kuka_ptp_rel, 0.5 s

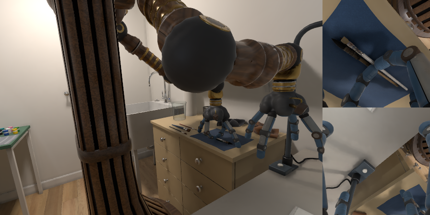R joints -64 -56 70 124 51 -95 -77, 369 -525 247, 0 0 -100, 0 100 0, 195, tips 0 -110 179, 109 0 179, 0 109 179, -110 0 179. L joints 1 51 -98 92 50 -85 93, 416 -210 159, 0 0 -100, -100 5 0, 0, tips 0 9 162, 135 0 165, 0 -10 162, -131 0 167. Torso joints 462. Base. Camera -218 -781 494, 48 86 -18, 86 -50 -7

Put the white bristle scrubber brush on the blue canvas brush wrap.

L: PTP_REL {A1 -0.09, A2 0.03, A3 0.04, A4 -0.12, A5 0.09, A6 -0.10, A7 -0.04}
L: GRIP(4.7)
L: SET_thumb({thumb_x 0.0, thumb_y 4.5, thumb_z 2.1})
L: SET_index({index_x 0.9, index_y 0.0, index_z 0.3})
L: SET_middle({middle_x 0.0, middle_y -5.4, middle_z 3.3})
L: SET_ring({ring_x -0.2, ring_y 0.0, ring_z -0.9})
